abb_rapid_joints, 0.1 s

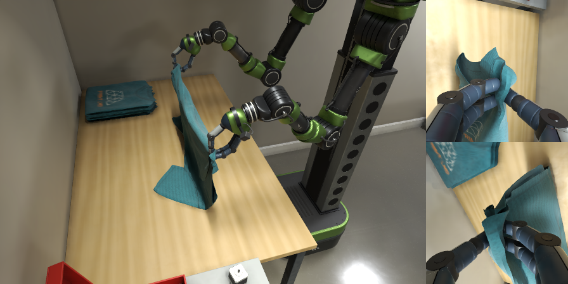R joints 2 16 121 -7 -64 -162, 670 -242 1109, 57 5 -82, -79 29 -53, 2, tips 0 -10 144, 12 9 147, -12 9 146. L joints 17 18 118 21 -64 157, 669 343 1108, 57 5 -82, 82 -15 55, 0, tips 0 12 145, 12 -4 146, -12 -5 146. Torso joints 639. Base. Camera 874 994 1716, -22 -74 -64, -96 28 1
T_ROB_R: MoveAbsJ [2.0,16.1,121.4,-7.2,-64.0,-162.2], vmax, fine, tool0;
T_ROB_R: g_MoveTo 2.3;
T_ROB_R: Set_thumb [0.0,-10.5,144.4];
T_ROB_R: Set_index [11.5,8.8,147.3];
T_ROB_R: Set_middle [-11.5,9.2,146.0];
T_ROB_L: MoveAbsJ [16.7,17.7,118.5,21.5,-64.4,156.7], vmax, fine, tool0;
T_ROB_L: g_MoveTo 0.0;
T_ROB_L: Set_thumb [0.0,11.7,145.5];
T_ROB_L: Set_index [11.5,-4.4,146.4];
T_ROB_L: Set_middle [-11.5,-4.6,146.4];
Set_torso [638.6];
Set_base [0.0,0.0,0.0];

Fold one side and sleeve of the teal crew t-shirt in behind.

T_ROB_R: MoveAbsJ [2.1,15.7,122.3,-7.1,-64.4,-162.3], vmax, fine, tool0;
T_ROB_R: g_MoveTo 0.0;
T_ROB_R: Set_thumb [0.0,20.8,123.8];
T_ROB_R: Set_index [11.5,-20.7,130.7];
T_ROB_R: Set_middle [-11.5,-16.7,132.0];
T_ROB_L: MoveAbsJ [16.8,17.4,119.4,21.6,-64.9,156.8], vmax, fine, tool0;
T_ROB_L: Set_thumb [0.0,-21.9,123.1];
T_ROB_L: Set_index [11.5,22.3,130.2];
T_ROB_L: Set_middle [-11.5,22.0,130.6];
Set_base [0.7,0.3,0.0];
